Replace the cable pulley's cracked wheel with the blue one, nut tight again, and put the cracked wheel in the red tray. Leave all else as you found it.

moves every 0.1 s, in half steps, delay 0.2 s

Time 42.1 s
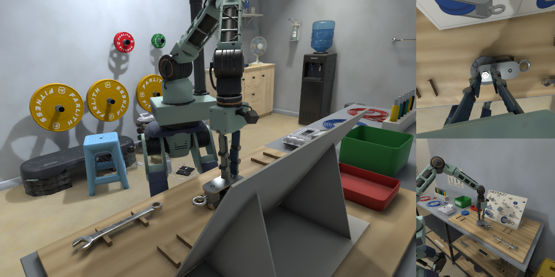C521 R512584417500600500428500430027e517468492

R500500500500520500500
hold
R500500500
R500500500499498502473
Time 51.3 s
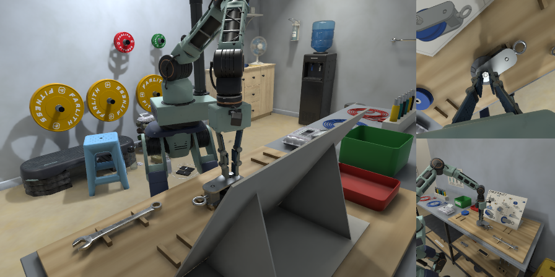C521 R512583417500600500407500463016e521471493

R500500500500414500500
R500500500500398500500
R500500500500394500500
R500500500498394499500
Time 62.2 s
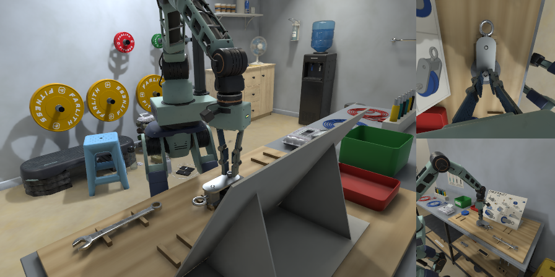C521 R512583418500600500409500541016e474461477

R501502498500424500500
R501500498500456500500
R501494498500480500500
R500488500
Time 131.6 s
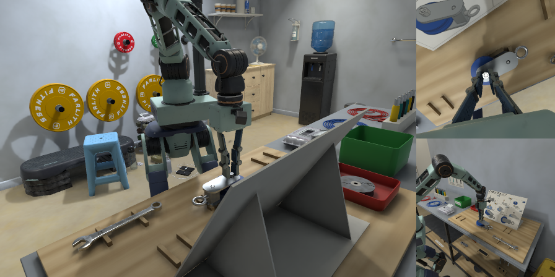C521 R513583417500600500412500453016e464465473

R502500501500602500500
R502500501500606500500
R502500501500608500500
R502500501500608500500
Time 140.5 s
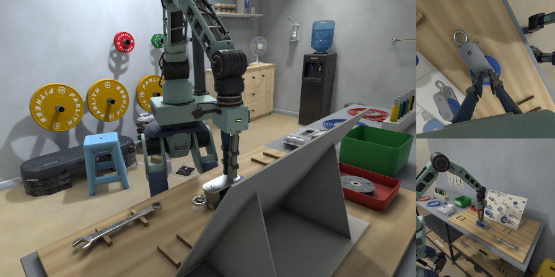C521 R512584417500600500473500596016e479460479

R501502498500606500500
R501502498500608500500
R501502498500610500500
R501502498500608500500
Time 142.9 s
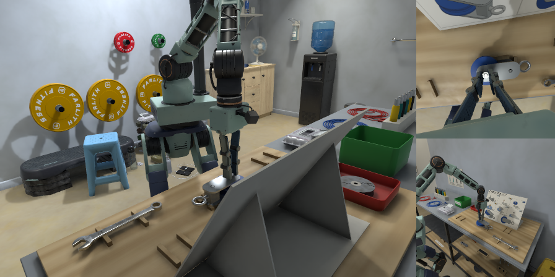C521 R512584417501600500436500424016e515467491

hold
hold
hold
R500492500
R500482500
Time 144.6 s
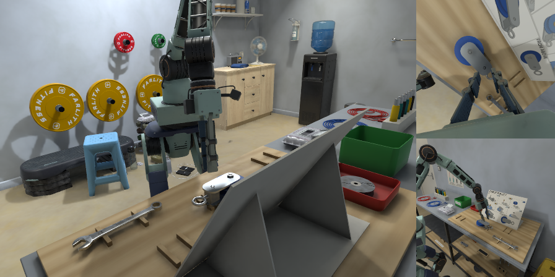C521 R497574408505596473538473412031e493451495

R454508474491412533500
R456510476494410535504
R453508476496412536500
R450510477496412536500
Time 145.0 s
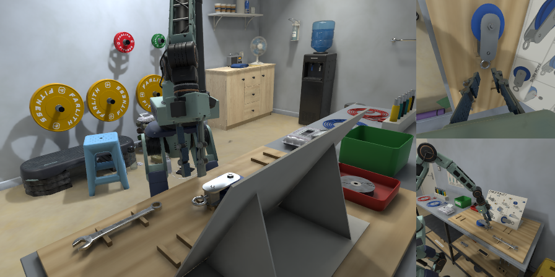C521 R487575402505594466590481460034e482450492

R453510476496412536500
R453510476497412535503
R453510476499412536500
R452512475501412540500
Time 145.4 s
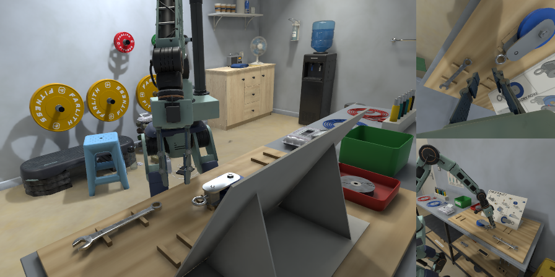C521 R477577397502594465596508527038e472453487

R455514477504414542500
R456516478507416542503
R455518477511418543500
R454518479516418543500
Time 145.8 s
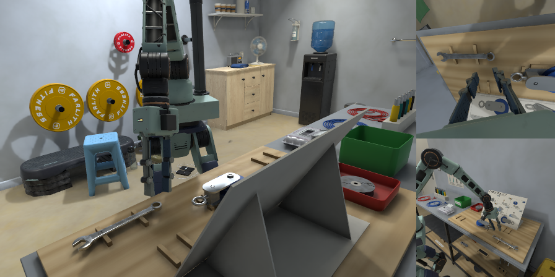C521 R467580391498594466552530580041e464456481

R455520477518418543500
R455518477520420541503
R458518480519424538500
R463516483518434533500
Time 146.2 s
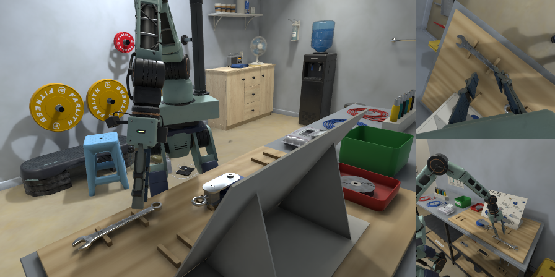C521 R456584386487595472484526595044e460463475

R474512488515452523500
R484506491509472514500
R494502495504486508500
R498500499
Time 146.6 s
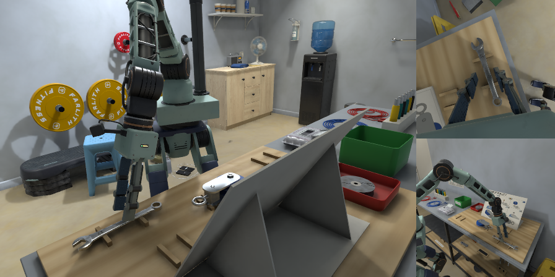C521 R449587382477594476436504577047e457469470

R500500500500500500500
R500500500
R500502500500500500497
R500508500
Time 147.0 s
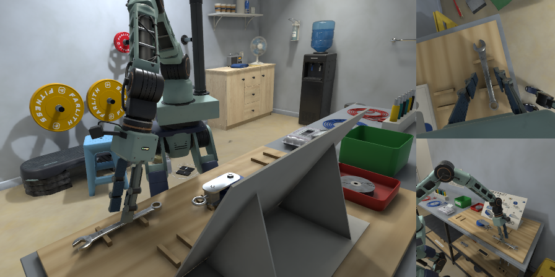C521 R448587382475594477432500573048e457470469

R500514500500500500495
R500520500500502500500
R500524500
R500524500
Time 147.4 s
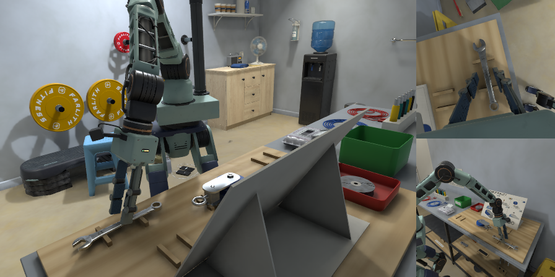C521 R448589382475594477432500573041e457471468

R500520500
R500514500
R500508500
hold
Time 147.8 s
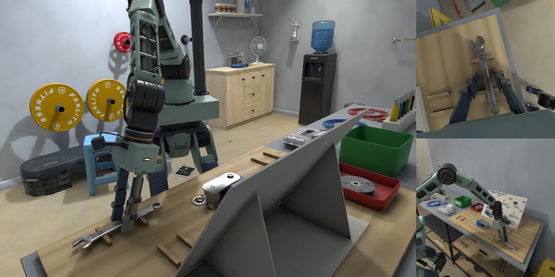C521 R448594382475594477432500573041e458474466

hold
R500500500500500500460
hold
hold
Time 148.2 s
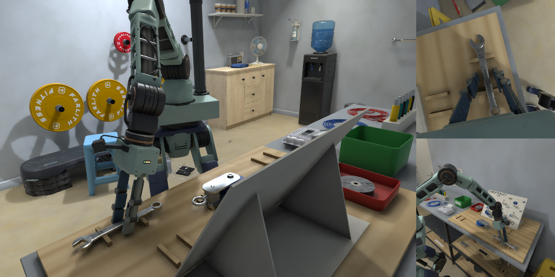C521 R448595382475594477432500573041e458474466

hold
hold
hold
hold
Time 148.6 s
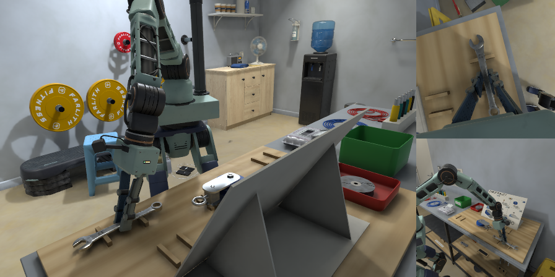C521 R448595382475594477432500573017e458474466

hold
R500492500
R500482500
R503468502
R507460507
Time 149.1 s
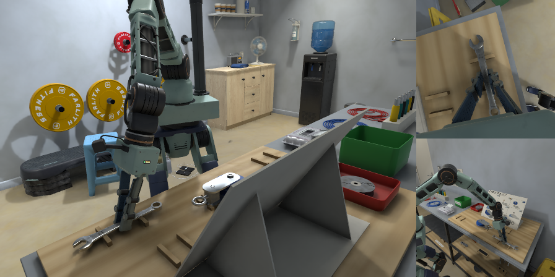C521 R448595382475594477432500573017e458474466

R522456518500496500500
R538458530500494500500
R556464545500492500500
R569472558503490500500
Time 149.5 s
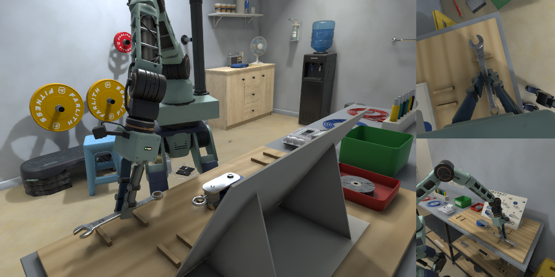C521 R450587383475594476431500573017e458468470

R579476565503488500500
R581480566501488498500
R582484567501488498500
R581486566503488500500
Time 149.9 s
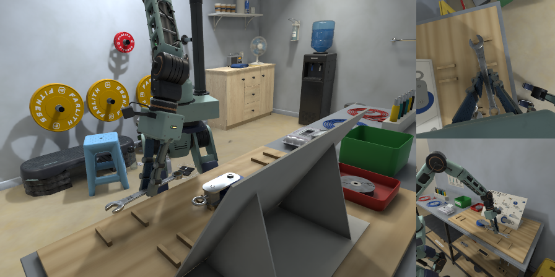C521 R464580396477594475426500567017e464458479

R581490568502488501500
R581492568500488500500
R584494568501488498500
R581496566503488500500
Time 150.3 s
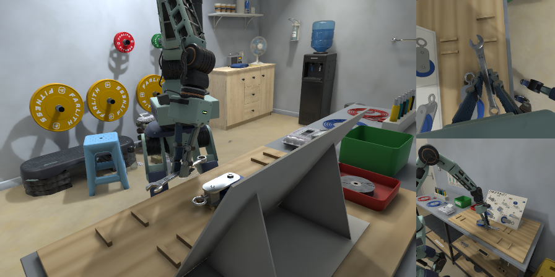C521 R482577411480594473420500560017e471451489

R581498566502488501500
R582500567500488500500
R582504567500488500500
R581510566500488500500
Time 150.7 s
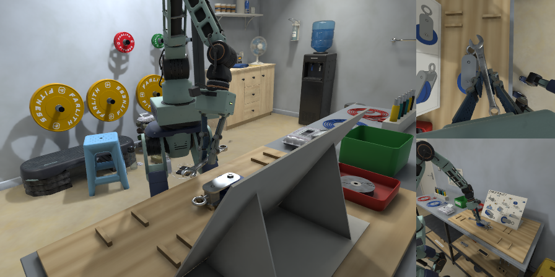C521 R500576426482594471415500552017e478447497

R573514560500488500500
R563516553501490498500
R543522536501494498500
R525524520
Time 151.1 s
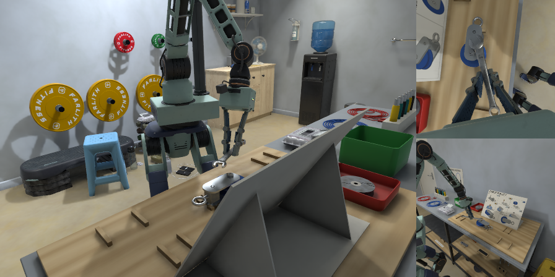C521 R517578441485594469410500544017e485446501

R511520508
R503512502500498500500
hold
hold
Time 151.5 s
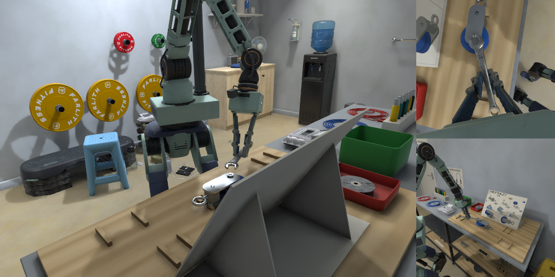C521 R523583446486594469409500542017e490447500

hold
R498504496
R497508493500502500500
R497510490
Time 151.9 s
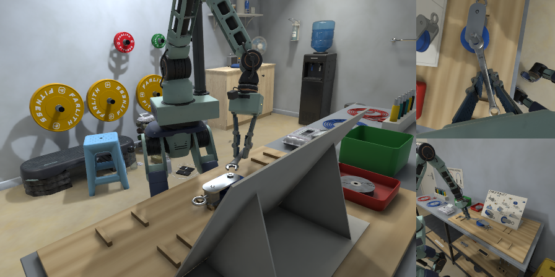C521 R523583446486594469409500541017e490448500

R498510489
R497506488
R497502488
R498498489
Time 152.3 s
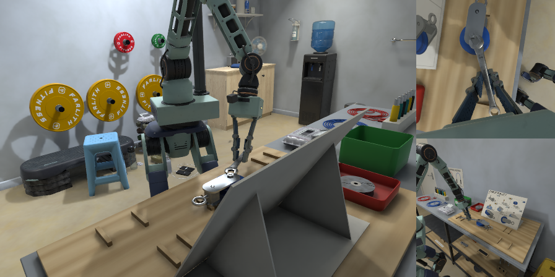C521 R523586444486594469409500542017e491449498

R499500494
hold
hold
hold
